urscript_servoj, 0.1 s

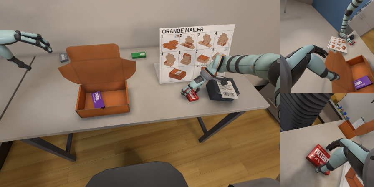R joints 76 59 -112 55 -40 76 37, 492 -359 22, 0 0 -100, -16 99 0, 66, tips 12 1 105, 18 76 106, 3 82 105. L joints 53 91 -37 109 -56 54 119, 461 239 347, 18 -38 -91, -38 83 -42, 69, tips 13 2 104, 18 -80 105, 3 -80 105. Torso joints 288. Base. Head -8 49. Camera 112 -12 588, 59 -10 -80, -15 -99 1
servoj([1.3198, 1.0354, -1.9539, 0.9550, -0.6929, 1.3296, 0.6542]) # right
rq_move(46) # right
set_thumb([0.012, 0.001, 0.105]) # right
set_index([0.018, 0.076, 0.106]) # right
set_middle([0.003, 0.082, 0.105]) # right
servoj([0.9305, 1.5909, -0.6383, 1.8977, -0.9712, 0.9484, 2.0782]) # left
rq_move(35) # left
set_thumb([0.013, 0.002, 0.104]) # left
set_index([0.018, -0.080, 0.105]) # left
set_middle([0.003, -0.080, 0.105]) # left
set_torso([0.288])
set_base([0.000, 0.000, 0.0000])
set_head([-0.1479, 0.8472])

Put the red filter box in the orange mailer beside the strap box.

servoj([1.3010, 1.0225, -1.9485, 0.9385, -0.6882, 1.3210, 0.6459]) # right
rq_move(70) # right
set_thumb([0.012, 0.005, 0.105]) # right
set_index([0.018, 0.072, 0.106]) # right
set_middle([0.003, 0.077, 0.105]) # right
servoj([0.9297, 1.5917, -0.6377, 1.8986, -0.9703, 0.9479, 2.0779]) # left
set_thumb([0.013, 0.001, 0.104]) # left
set_base([0.000, 0.000, 0.0001])
